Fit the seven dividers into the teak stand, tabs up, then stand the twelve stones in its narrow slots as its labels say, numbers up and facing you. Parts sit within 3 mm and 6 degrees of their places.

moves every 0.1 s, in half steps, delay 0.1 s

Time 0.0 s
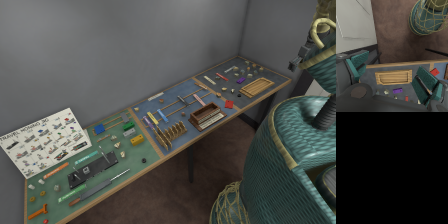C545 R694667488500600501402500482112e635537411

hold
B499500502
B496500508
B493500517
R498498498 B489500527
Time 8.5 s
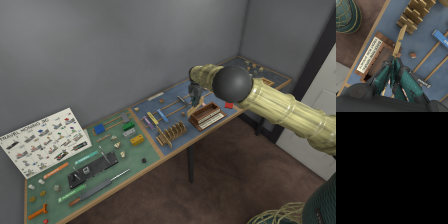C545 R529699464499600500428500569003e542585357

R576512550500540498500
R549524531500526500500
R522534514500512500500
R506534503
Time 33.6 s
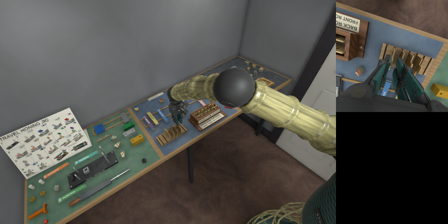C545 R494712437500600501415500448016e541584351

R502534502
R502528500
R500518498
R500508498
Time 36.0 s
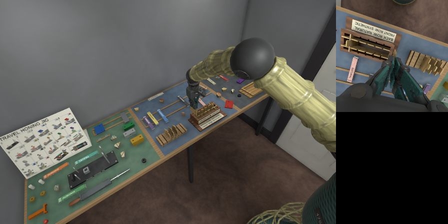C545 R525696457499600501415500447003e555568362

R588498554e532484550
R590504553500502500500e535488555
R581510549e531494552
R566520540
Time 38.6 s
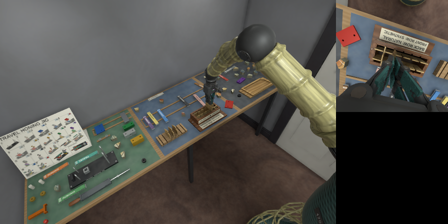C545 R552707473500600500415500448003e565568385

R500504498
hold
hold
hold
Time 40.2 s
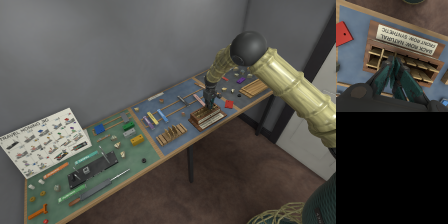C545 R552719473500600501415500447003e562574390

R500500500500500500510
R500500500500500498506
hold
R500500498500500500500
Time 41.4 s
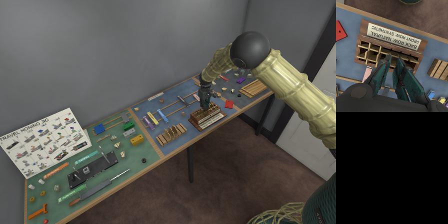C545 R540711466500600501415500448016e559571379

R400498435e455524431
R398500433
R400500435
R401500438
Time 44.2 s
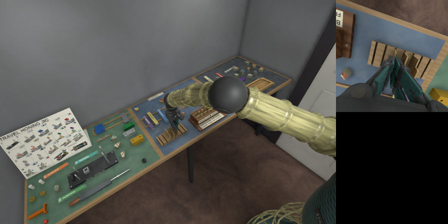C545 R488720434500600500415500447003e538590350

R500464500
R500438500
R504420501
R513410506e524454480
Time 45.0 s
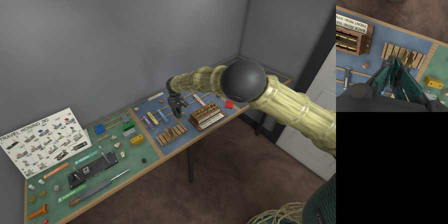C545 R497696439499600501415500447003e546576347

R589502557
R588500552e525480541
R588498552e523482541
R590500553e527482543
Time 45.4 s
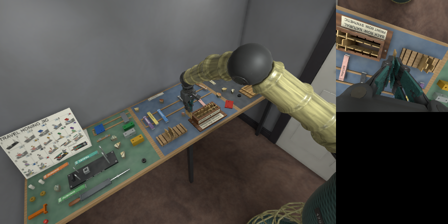C545 R516697451499600500415499447003e552570358

R590502555
R590500555
R586500552
R573508544
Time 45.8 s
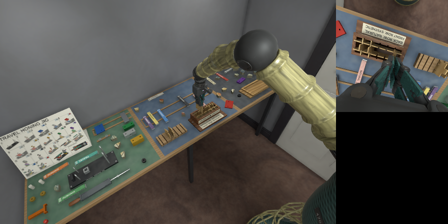C545 R535697463499600500415499447003e559566369

R557518533
R531524518e502510523
R511522506
R500514498
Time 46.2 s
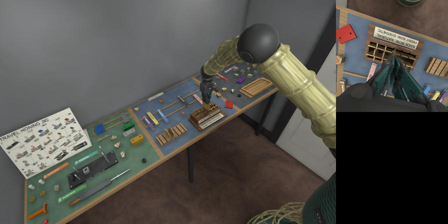C545 R546701469500600500415500447003e564565378

hold
R500498498500502500500
hold
hold
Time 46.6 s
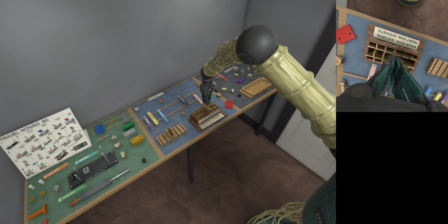C545 R546702469500600500415500448003e563566378

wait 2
R500500500
R500504500
R500508498
R500506498
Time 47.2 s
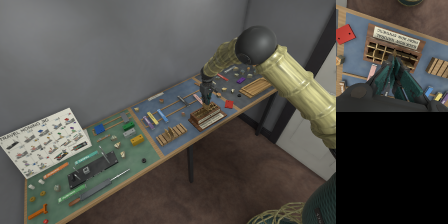C545 R546703469500600500415500448003e563567379

R500504498
R500504498
R500506500
R500506500
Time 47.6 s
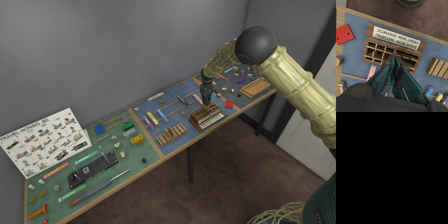C545 R546704469500600500415500448003e562567379

R498506500
R498506498
R500506498
R502506498
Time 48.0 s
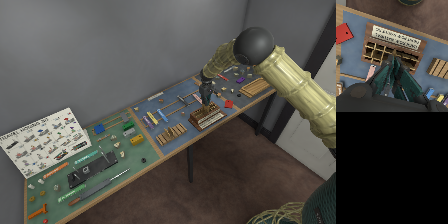C545 R545706469500600500415500448003e562568380

R500504498
R500504500
R500504500
R500504498
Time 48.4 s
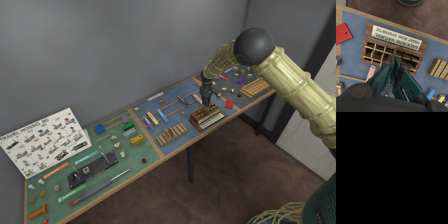C545 R545707469500600500415500448003e562569381

R500504498
hold
hold
hold
R500512498
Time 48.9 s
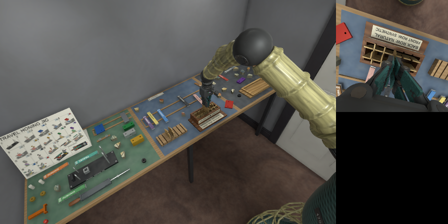C545 R545708469500600500415500448003e562569381

R500526498
R500536500
R500536500
R500532500e492518511
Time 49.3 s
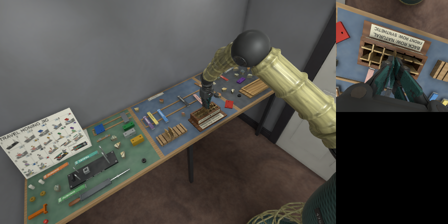C545 R546713469500600500415500448003e561571383

R500526498e490516508
R500514498
hold
hold
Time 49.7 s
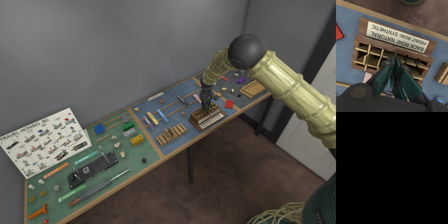C545 R545719469500600500415500448003e559575386

hold
hold
hold
hold
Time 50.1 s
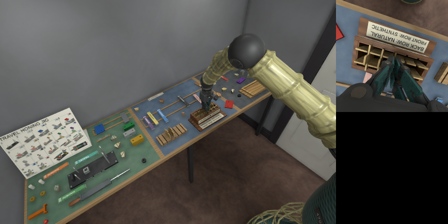C545 R546719469500600500415500448003e560574386

hold
R500500500502500500510
R500500500502500500506
hold
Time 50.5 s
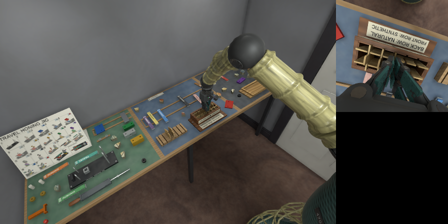C545 R546719469500600501415500448005e560574386

hold
R500494498
R500478498
R491464492
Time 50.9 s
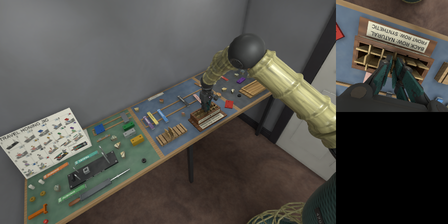C545 R546718469500600501415500448012e560574385

R464460475
R432468457500500500504
R411482443e463510434
R401494440e455520431
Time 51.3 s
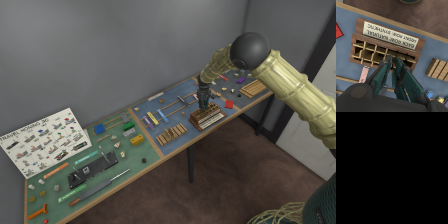C545 R538711464499600501415500448013e558571378

R399498437e459524436
R399498437e464522441
R400500435e466526443
R398502435e467526445
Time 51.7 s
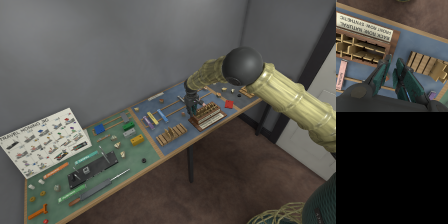C545 R517710451500600501415500448016e549576363

R399502437e469530448
R403502440e470532452
R411504443
R421504453
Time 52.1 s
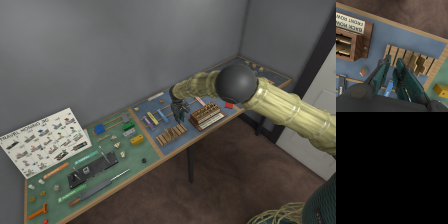C545 R495711438500600501415500448016e542583351

R445502466
R467500480
R485498491
hold
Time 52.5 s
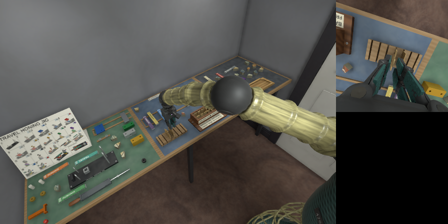C545 R482711430500600501415500448016e539587346

hold
R502510500
R502522500500498500500
R500530500
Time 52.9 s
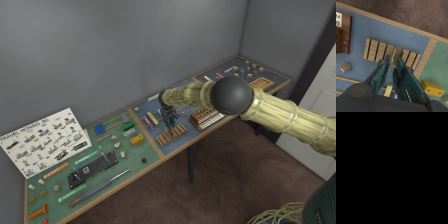C545 R482712429499600501415500448016e539587346

R500532500
R502528500e491518504
R502520500e491516503
R500510500
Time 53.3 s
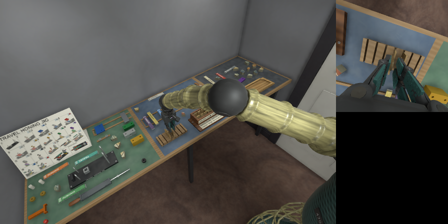C545 R482719430499600501415500447016e537591348

hold
hold
R500498498500500500484
hold
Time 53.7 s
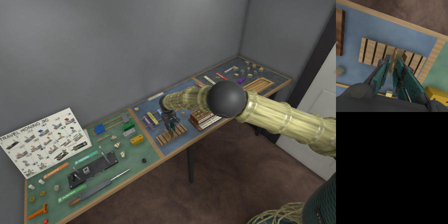C545 R482720430499600501415500447016e537592348

hold
hold
R500496500
R500484500
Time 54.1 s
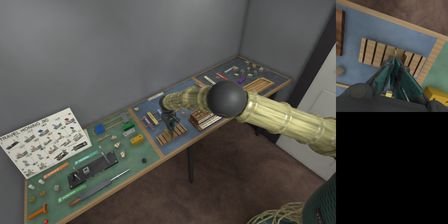C545 R482720429499600501415500447003e537592348

R500466500
R502438498
R504416501e520460481
R513408506
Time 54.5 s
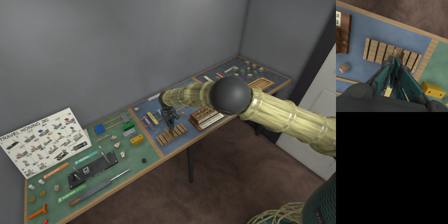C545 R482710430499600501415500447003e539588346

R526418515
R553450534
R579484549e523468529
R588500554e524474537
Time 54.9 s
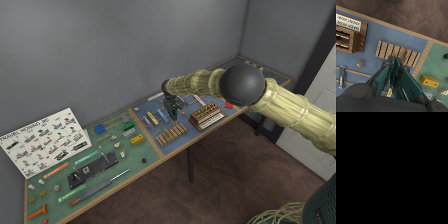C545 R490696435499600501415500447003e544578345

R590500555e525474541
R590500553e525476543
R590500553e526478545
R588500554e528480546
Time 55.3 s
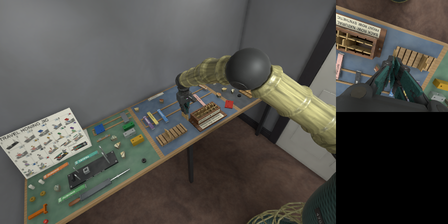C545 R510697447499600501415499447003e550571354

R588500554e530482548
R588500552e530482548
R587500550
R573508544
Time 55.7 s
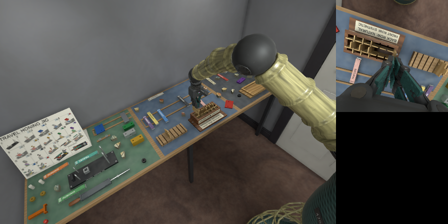C545 R529697459499600501415500447003e557567365

R557518535500502498500
R531524520
R509522506
R500512498
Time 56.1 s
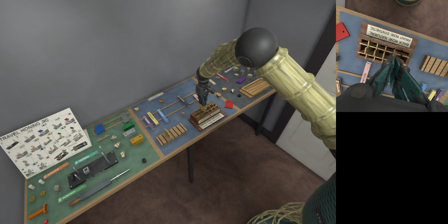C545 R539701465500600500415500448003e561566374

R500502498
hold
hold
hold
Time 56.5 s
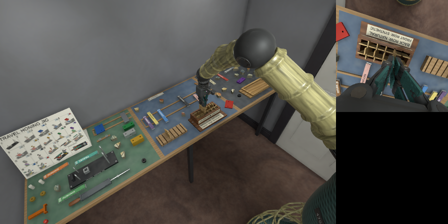C545 R539702465500600501415500448003e560567375

R498504498
R498506498
R500506498
R500506500
R500506498
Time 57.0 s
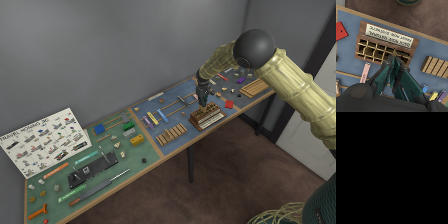C545 R539703465500600501415500448003e560567375

R500506498
R500506498
R500506500
R500506500
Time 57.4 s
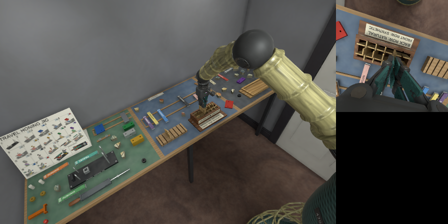C545 R539705465500600501415500448003e560568376

R500506498
R500504498
R500504498
R500504500
